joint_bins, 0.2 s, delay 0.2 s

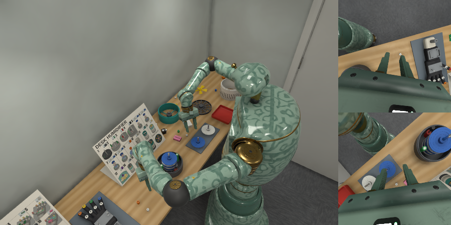R joints 93 41 -103 115 -99 77 -88, 355 -101 182, -25 29 -92, 72 69 2, 45. L joints 104 51 -111 100 133 -117 39, 434 334 214, -23 25 -94, 74 67 0, 28. Torso joints 375. Base. Camera 132 837 1251, 26 -67 -69, -95 -30 -6

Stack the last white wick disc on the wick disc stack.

131 153 111 139 118 137 82 104 128 128 128 128 128 128 128 66 128 128 128 128
